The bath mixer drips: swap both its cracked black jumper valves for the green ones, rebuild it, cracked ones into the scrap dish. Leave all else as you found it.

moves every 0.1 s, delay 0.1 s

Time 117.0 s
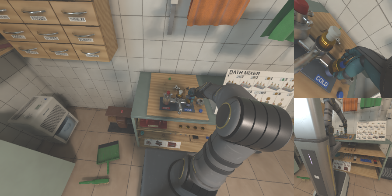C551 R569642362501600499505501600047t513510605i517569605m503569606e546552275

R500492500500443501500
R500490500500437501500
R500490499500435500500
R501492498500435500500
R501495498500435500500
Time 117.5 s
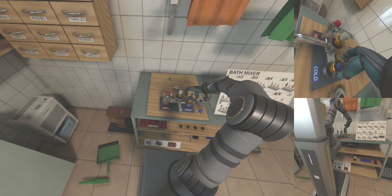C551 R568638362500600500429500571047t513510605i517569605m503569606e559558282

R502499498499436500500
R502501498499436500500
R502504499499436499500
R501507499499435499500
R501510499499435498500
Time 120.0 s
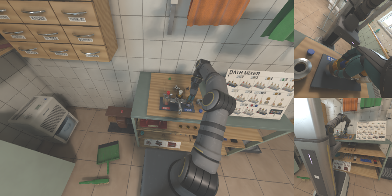C551 R569642361500600500448500414034t513516604i518562605m504563605e564585310

R499499499500562501500
R499499500500564501500
R499499501500565500500
R499499501500565500500
R499499501500564500500
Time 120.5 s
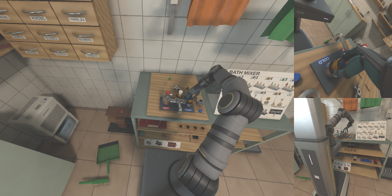C551 R569642361500600500401500489034t513515604i518561605m503562605e569573297

R499499501500564501500
R500499501501564500500
R500499502500564500500
R500499502500564500500
R501499501500562500500
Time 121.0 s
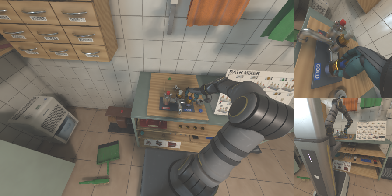C551 R568642362500600500437500578034t514515605i518561605m503561605e559557281

R501499501500553499500
R501499501500542499500
R501500501500535499500
R501500501500532500500e477498500
R501499501500532500500
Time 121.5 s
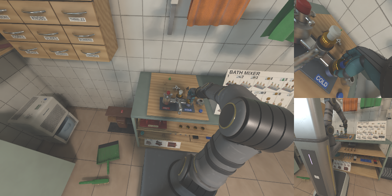C551 R569642362500600499511501599034t514515605i518562605m503562605e547552274

R500499501500531500500
R501499501500531500500
R501500501500532500500
R502499501500542500500
R502499501500553499500
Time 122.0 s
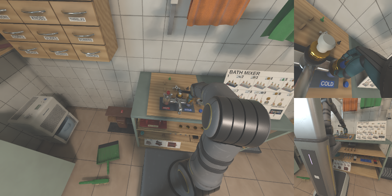C551 R569642362499600500556501583034t513515605i518562605m503562605e537552276

R502499501500562499500
R502499500499565499500
R502499500499565499500
R502499499499565500500
R502499499500565500500
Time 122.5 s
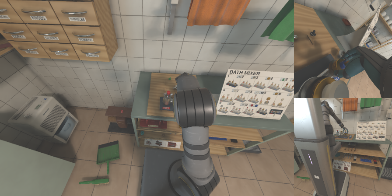C551 R569642362500600500600500508034t513515605i518561605m503561605e524560289

R502500499500565501500
R501500499500565501500t502529491i499485496m501491498
R501500498499564501500
R500500498499564502500
R500500498500563502500
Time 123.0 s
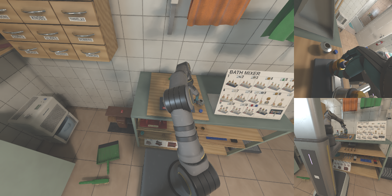C551 R570642362501600501560500420034t512515605i518561605m504562605e525577309

R500500498500557502500
R500500499500547502500
R500499499500530502500
hold
hold
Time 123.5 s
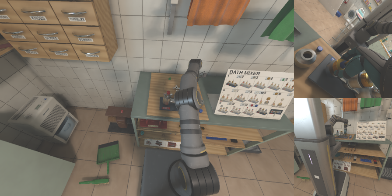C551 R569642361502600500485500401034t512515605i518561605m504562605e538588317

hold
Rt503523494i499487497m500492498
R500498499500498501500t501509498i500495499m500497499
R500499500500487501500t500499500i500501500m500501500
R500499500500473500500i500501500
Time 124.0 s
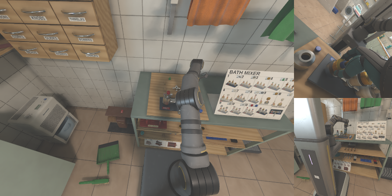C551 R569642361500600500482500402035t513515605i517562605m504562605e539588317

R500500500501456500500t499499500i500502500m500502500
R501499501501445500500t499499500i500502500m500503500
R501499501500438500500t499496500i500505500m500505500
R501499501500436499500t500495500i500506500m500505500
R500499501500435499500t500497500i500504500
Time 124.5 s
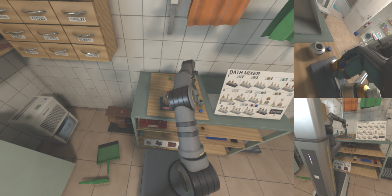C551 R570642362499600501545501411042t512511605i518565605m504566606e528580312

R499500501500435499500
R499500501500435500500t500501500
R499500501500435500500
R499500501500435500500
R499500500501435500500
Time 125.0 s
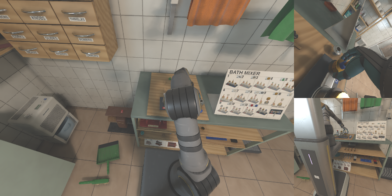C551 R570642362499600500599501490048t512509605i518569605m504569606e522563294

R499500500501435500500
R498500499501437501500
R499500500500447500500
R500499500501459500500
R501499500501467500500
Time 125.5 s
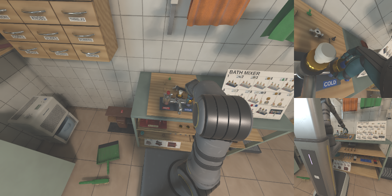C551 R569642362499600499564501576047t512509605i518569605m504569606e535553278

R501499500501470501500
R501499500500470500500
R501499500500469500500
R500499501500468500500
R500499501501468501500
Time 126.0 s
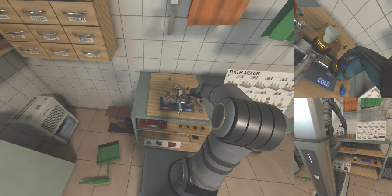C551 R569642362501600499521501598047t512509605i518569605m504569606e544552274

R499497501501460501500
R499494500501449501500
R500491500501440501500
R501489500500436500500
R501491499500435500500
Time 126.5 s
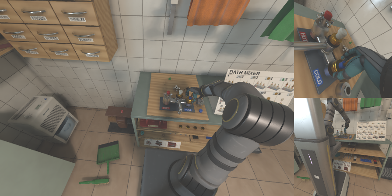C551 R568640362500600500455500589047t512509605i518569605m504569606e553555279

R501493498499435500500
R502497498499435500500
R502499498499436500500
R502502499499436500500
R501505499499436499500
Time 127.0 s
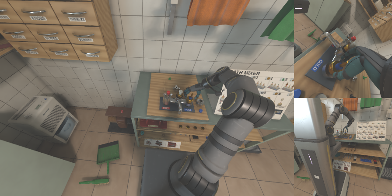C551 R568637362500600501400500510047t512509605i518569605m504569606e565567293

R501508499499435499500
R501511499500436499500
R502511500499442499500
R501509500499451498500
R501506500499467498500
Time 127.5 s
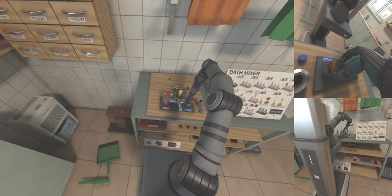C551 R569640361498600501436500423047t512509605i518569605m504569606e564583308

R500503500
R501501500500494499500
hold
hold
R500500500t500501500i500499500m500498500
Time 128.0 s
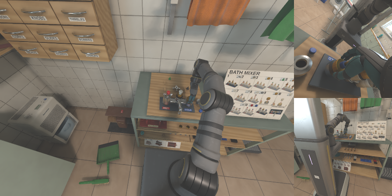C551 R569642361499600500462500408047t512509605i518569605m504569606e561585311

R500500500500501500500t500507500i500493500m500493500
Rt500512500i500488500m500488500
R500500500500502500500t500511500i500489500m500489500
Rt501502499i500500499m500501499
R500500500500503500500t501513497i500495498m500499498
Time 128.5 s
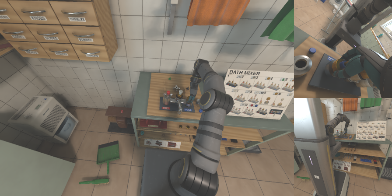C551 R569642361500600500460500408036t512513605i518562606m503562606e561585311

R500500500500513500500t502523494i499488497m500495497
R500499499500526500500t503527493i499485497m500493498
R500499499500543500500t503528492i499483496m500490498
R499499499500554500500i500482496
R499499500500562500500
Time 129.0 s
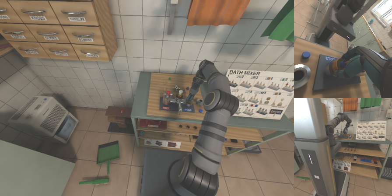C551 R569642361500600500430500428034t512515604i517562605m503562605e564583309

R499499500500564501500
R499499500500565501500
R499499500500565501500
R499499501500565500500
R499499501500565500500
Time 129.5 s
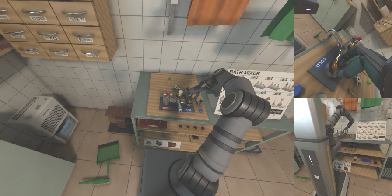C551 R568642362500600500402500518034t511515604i519561605m503561605e567569294

R500499501500565500500
R500499501500565501500
R500500501500565500500
R500500501500563500500t505529491i498484495
R501499501500554500500
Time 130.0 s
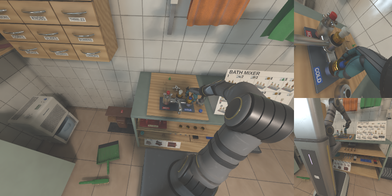C550 R568642362500600499462501593034t511515604i519561605m503561605e555556280

R501500500500543500500
R501500500500535499500
R500500501500531499500
R500500501500530499500
R500500501501530500500
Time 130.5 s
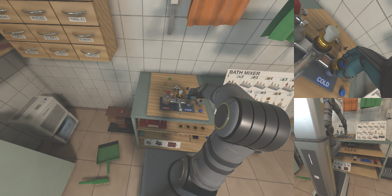C551 R569642362500600499524501597034t513515604i518562605m503561605e545552274

R500500501500530500500
R500500501500530500500
R501500501499538499500e473505514
R501499501500549499500t503527492i499482495m501491497
R502499501500559499500
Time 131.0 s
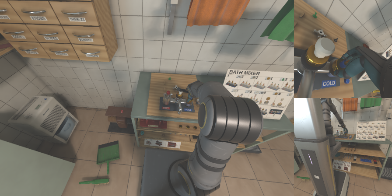C550 R569642362499600500569501573034t513516604i518562605m503561605e536553277

R502499501500564499500
R502499501499565499500
R502499500499565499500
R502499500499564500500
R502499499500564500500
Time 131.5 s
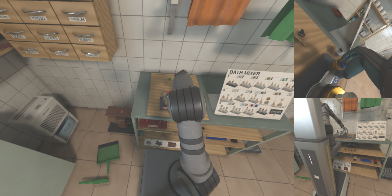C551 R569642362500600500599500484034t512515604i517562605m503561605e523562293

R502500499500564500500
R501500499499565500500
R501500499499565501500
R501500499499564501500
R501500499500559501500
